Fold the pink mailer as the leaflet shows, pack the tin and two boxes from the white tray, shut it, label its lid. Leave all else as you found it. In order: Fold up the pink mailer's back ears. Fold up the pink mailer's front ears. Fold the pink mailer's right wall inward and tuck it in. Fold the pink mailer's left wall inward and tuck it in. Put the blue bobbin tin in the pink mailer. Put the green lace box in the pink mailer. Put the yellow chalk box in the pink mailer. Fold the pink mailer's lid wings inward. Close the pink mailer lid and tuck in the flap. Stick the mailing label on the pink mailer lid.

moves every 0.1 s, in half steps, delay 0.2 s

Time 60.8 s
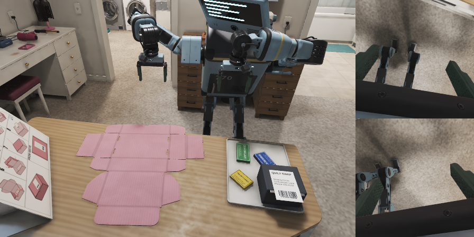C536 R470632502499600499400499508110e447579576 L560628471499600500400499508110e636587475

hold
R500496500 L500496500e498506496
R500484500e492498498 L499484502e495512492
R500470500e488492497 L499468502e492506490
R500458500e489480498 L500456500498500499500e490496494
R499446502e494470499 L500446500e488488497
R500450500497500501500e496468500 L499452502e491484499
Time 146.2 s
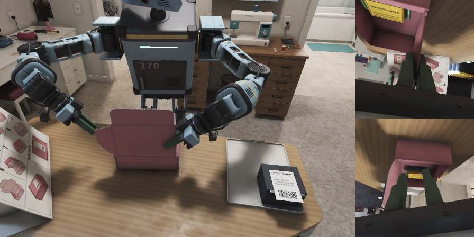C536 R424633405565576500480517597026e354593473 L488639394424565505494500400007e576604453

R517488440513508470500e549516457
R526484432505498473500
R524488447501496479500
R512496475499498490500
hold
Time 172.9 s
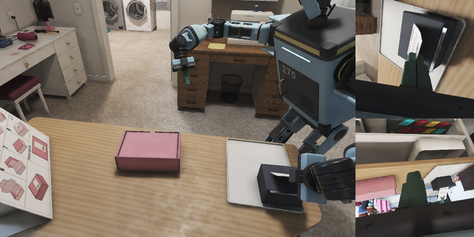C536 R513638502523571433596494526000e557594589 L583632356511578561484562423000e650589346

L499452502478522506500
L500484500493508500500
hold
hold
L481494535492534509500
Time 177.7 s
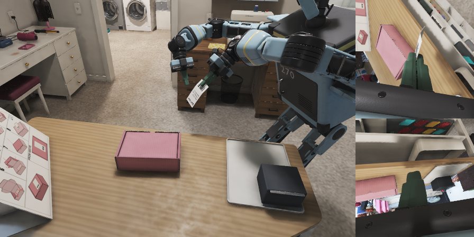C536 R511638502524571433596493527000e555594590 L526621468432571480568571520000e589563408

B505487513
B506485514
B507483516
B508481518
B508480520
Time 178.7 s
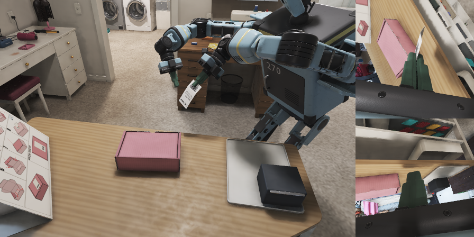C536 R498638498532571437592493539000e531594591 L517621466435570471564571529000e587563415

B512471528
B513470530
B513468531
B513467531
B514466533
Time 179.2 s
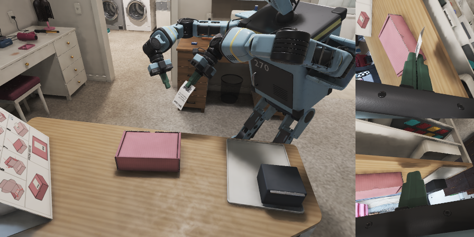C536 R487638494539571441587493549000e511594590 L509621464439570464561571535000e585563420

B515465534
B515464534
L498502499 B516463535
B516462536
B516461537
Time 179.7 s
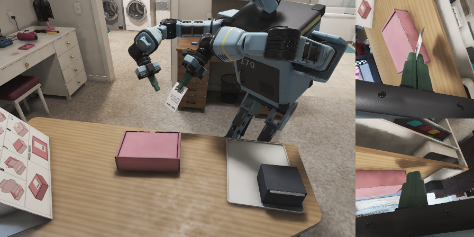C536 R475638488546571446580493559000e487594586 L501621461444571457556571543000e581563427

B516461537
B517461537
B517461538
B517461539
B517460539
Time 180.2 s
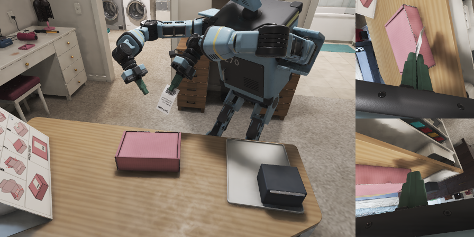C536 R462638479553571453571493570000e461594578 L491621456450570449550571550000e576563434

B517460538
B517460538
B517459539
B517460539
B517460538
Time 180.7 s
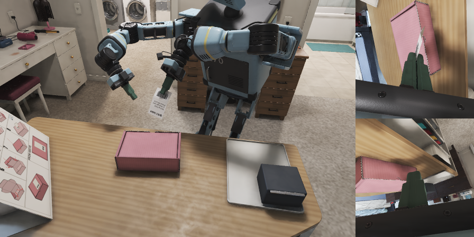C536 R451638468559571461560493580000e435594565 L483621449458570443542571557000e570563439

B517461538
B516461537
B516461537
B516462536
B516463536
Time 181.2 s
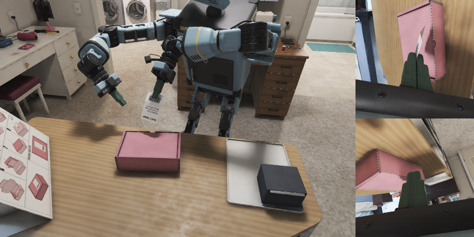C536 R441638455564571470548493588000e411594549 L475621442467571437533571562000e563563444

B515464535
B515465534
B515466533
B514467532
B513468531
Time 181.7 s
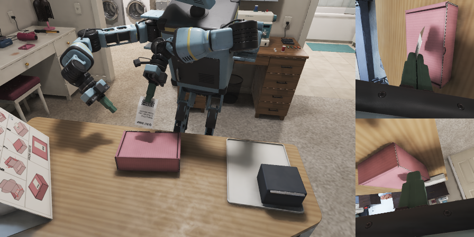C536 R434638443568571479536493593000e391594532 L470621434475570433524571566000e556563448

B513469530
B512470529
B512471527
B511472526
B511474525
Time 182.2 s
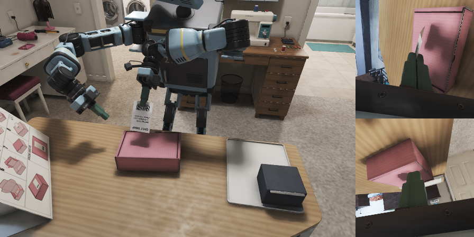C536 R429638431570571487525493597000e376594514 L466621426483571431517571569000e550563451

B510476524
B509477522
B508479520
B508481518
B507482517
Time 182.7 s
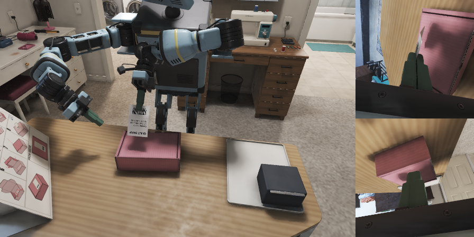C536 R426638422570571493516493598000e366594499 L463621420490571430511571570000e544563452

B506484515
B506486514
B505487512
B504489510
B503492508
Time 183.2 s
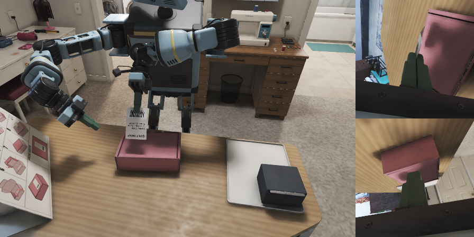C536 R425638415571571497510493599000e360594489 L462621416494570429506571570000e541563453

B503494506
B502495504
B501497503
hold
hold
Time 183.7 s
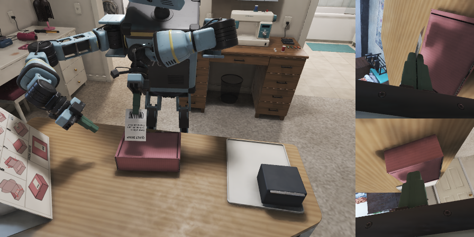C536 R424638413571571499508493599000e357594484 L461621414495571429505571570000e539563453

hold
hold
hold
L517524491500498500500
R504500498 L532548484500496500500
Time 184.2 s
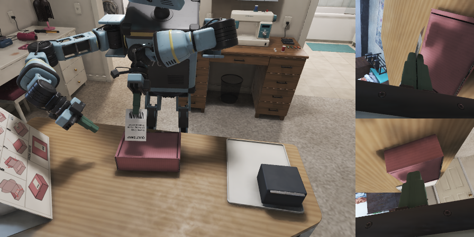C536 R424638413571571499508493599000e357594484 L461621414496571429505571570000e539563453

R522502490501500498500 L530560485
R539504481502498497500 L515558495
R547506479505498496500 L505556512
R548504477505498496500 L501550526e489520496
R547504479503500495500 L502546532e490516497
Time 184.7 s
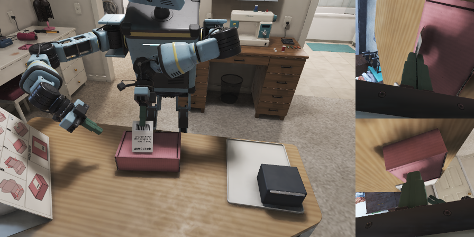C536 R430639410572569501507492599000e360595481 L467634412497571429503571570000e542570451

R548504477503500495500 L503544530e490518497
R548504477503500495500 L502540524
R548504477503498495500 L500532516
R548506477503498495500 L499526509
R544504480503500495500 L500518504
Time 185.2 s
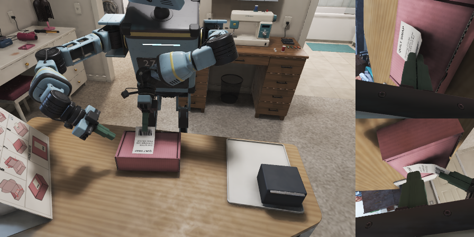C536 R443640404575566504505488599000e370597472 L467645419497570429503571570000e540575450

R529502487
R508500495500500500500 L500502500
hold
hold
hold
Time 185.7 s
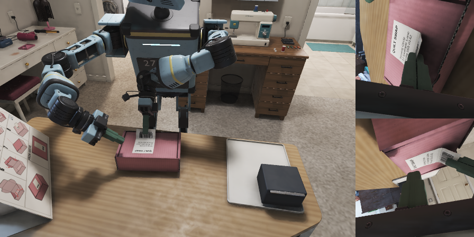C536 R450640400577564506504486599000e378599467 L467649420497571429503571570000e539578449

hold
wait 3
R519514499 L500500496
R539528500e520508489 L498500492
R549536499e529512487
R545534499e528514488 L499500497
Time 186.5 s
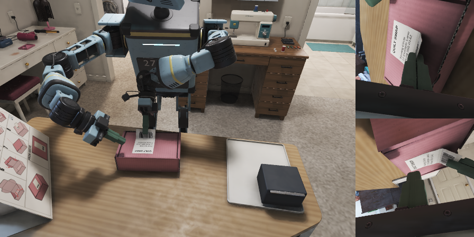C536 R453642400577564506504486599000e379600467 L467649420497571429503571570000e539578449

R528530500
R511526502
R503518499
R503518499
R503518499
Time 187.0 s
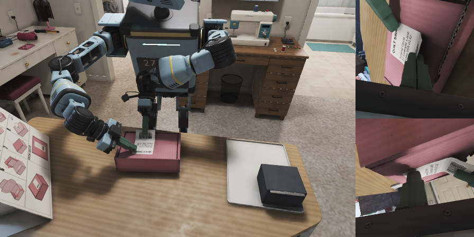C536 R461650400577564506504486599000e384603464 L467649419497571429503571571000e539578449

L500502500500500500518
hold
hold
hold
L501496503
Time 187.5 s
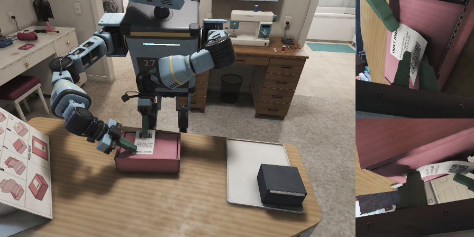C536 R461650400577563506504486599000e385604464 L467649419497570429503571570018e538578449

L503484527503500499500
L503470546504500500491
L507468520507500500500
L508472479512500500490
L508486442512500500500
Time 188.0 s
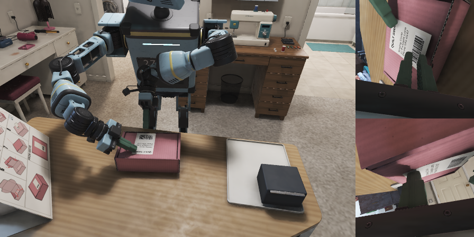C536 R461650400578563505504486599000e385604464 L467644426497572430503570572008e539576450

L508498423510500499500e519498499
L506516418507500500500e504510498
L504526419504500500500
L502530429504500500500
L501532443
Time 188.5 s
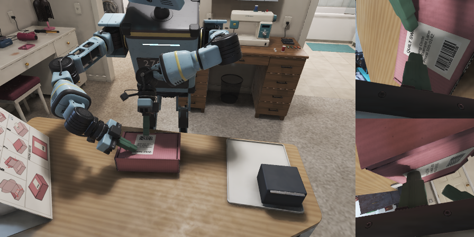C536 R461650400578563505504486599000e384605464 L469644409498578437504563578000e543575449

L499534462
L500534484
L501524510
L501510533
L502512548e506490501
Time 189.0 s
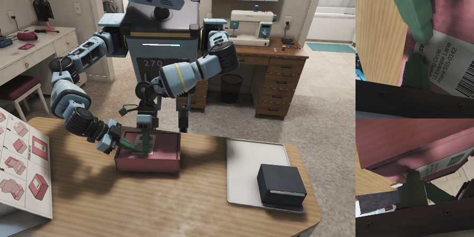C536 R461650400577563505504486599000e384604464 L469651399498578438503562578000e542583448

L502512552
L501514554
L502514552
L502514552
L501514554
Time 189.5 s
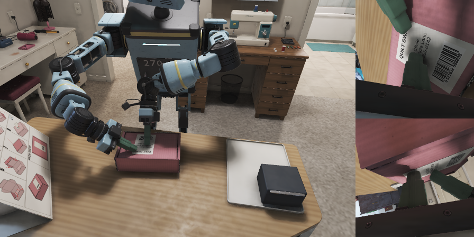C536 R461650400578563506504486599000e385604464 L470651409497577436503564577000e543581449

L502514557
L502510552
L501492538
L499474521e502474504
L501472503
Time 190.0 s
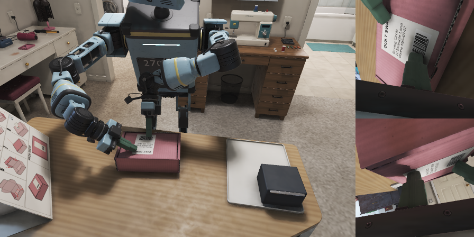C536 R461650400578563506504486599000e385604464 L470652421497578437503563578000e543581449

L501490498503500499500
hold
hold
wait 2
L499502497
L500502496
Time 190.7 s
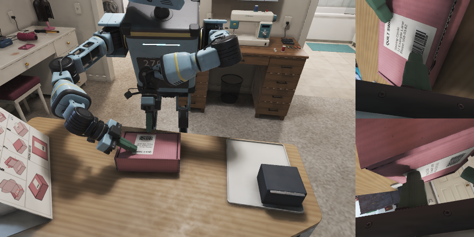C536 R461650400577563505504486599000e385604464 L470648423498579438503562579000e544577449

hold
hold
hold
R496492502 L504478500
R487470506500500504515 L513454501500500500515
R464452514497500510500 L537446508
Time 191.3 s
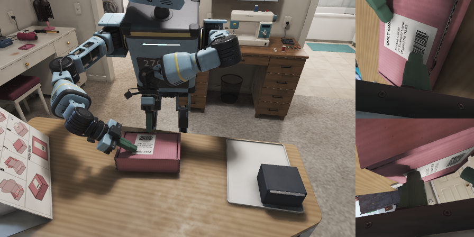C536 R461650400577563505504486599000e385604464 L470648422498579438504562579000e544577449

R439454525494500515525e445452526 L564454517500500500523
R424458530493498517500e439450533 L580456522
R420460530493498517516e440456539 L583458521502500501516
R417460530493498517500e443460541 L584460519
R419458531493498517516 L584460519501498498515
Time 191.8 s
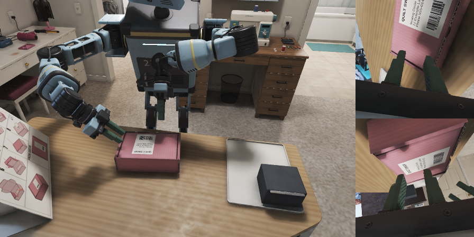C536 R447639405570572503505492600036e373595469 L485634426497578438504562578037e558569452

R419458531493498519500 L585460522501498498500
R425462528493498517500 L578460521e582480546
R452476518496498511500 L549476511e555484532
R484494507500500504500 L517494503
R498502499
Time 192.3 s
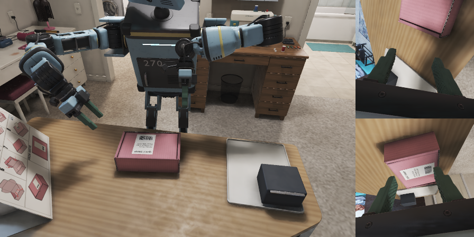C536 R426628414558581497504500600059e359585481 L507623431498578438503562578059e582563462

hold
hold
hold
hold
hold
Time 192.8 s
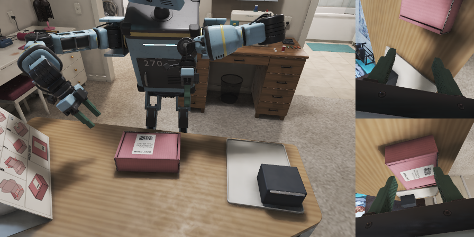C536 R426628414557582497504500600059e358584483 L508623431498579438503562579059e584562464

hold
hold
hold
hold
hold
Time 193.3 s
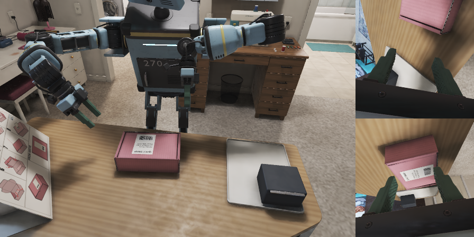C536 R426628414557582498504500600059e358584483 L508623431498579438503562579059e584562464

hold
hold
hold
hold
hold
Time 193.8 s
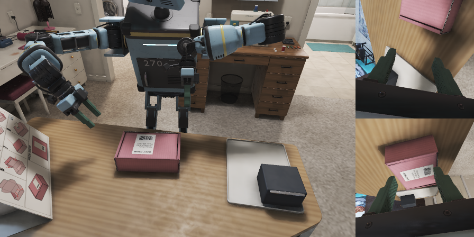C536 R426628414557582498504500600059e358584483 L508623431498579438503562579059e584562464

done
